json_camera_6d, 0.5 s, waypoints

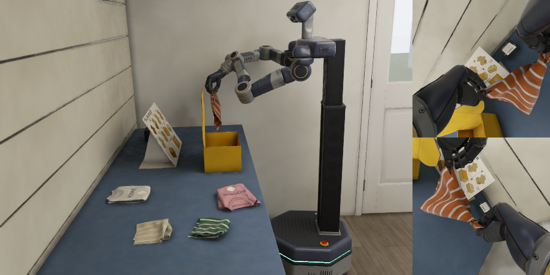R 46 -278 2503, -8 94 32, -91 6 -41, 0, tips 14 41 124, 21 55 126, 4 53 125, -13 52 122, -27 54 110. L 35 -266 2325, -13 99 9, 99 14 -3, 0, tips 15 -44 122, 22 -56 125, 4 -57 124, -12 -53 122, -27 -56 109. Base. Camera 728, -4 -96 -29
{"right": {"position": [0.046, -0.278, 2.503], "rotation": [0.405, 0.327, -0.854, -0.911, 0.060, -0.409], "gripper": 0.000, "thumb": [0.014, 0.041, 0.124], "index": [0.021, 0.055, 0.126], "middle": [0.004, 0.053, 0.125], "ring": [-0.013, 0.052, 0.122], "little": [-0.027, 0.054, 0.110]}, "left": {"position": [0.035, -0.266, 2.325], "rotation": [0.044, -0.081, 0.996, 0.990, 0.137, -0.033], "gripper": 0.000, "thumb": [0.015, -0.044, 0.122], "index": [0.022, -0.056, 0.125], "middle": [0.004, -0.057, 0.124], "ring": [-0.012, -0.053, 0.122], "little": [-0.027, -0.056, 0.109]}, "base": [0.000, 0.000, 0.000]}

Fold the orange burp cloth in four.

{"right": {"position": [0.049, -0.281, 2.510], "rotation": [0.403, 0.327, -0.855, -0.911, 0.060, -0.407], "gripper": 0.021, "thumb": [0.015, 0.030, 0.124], "index": [0.021, 0.063, 0.125], "middle": [0.004, 0.064, 0.125], "ring": [-0.013, 0.065, 0.121], "little": [-0.028, 0.066, 0.110]}, "left": {"position": [0.035, -0.265, 2.325], "rotation": [0.044, -0.082, 0.996, 0.990, 0.137, -0.033], "gripper": 0.000, "thumb": [0.016, -0.049, 0.120], "index": [0.021, -0.052, 0.123], "middle": [0.004, -0.056, 0.124], "ring": [-0.012, -0.053, 0.122], "little": [-0.027, -0.056, 0.109]}, "base": [0.000, 0.000, 0.000]}
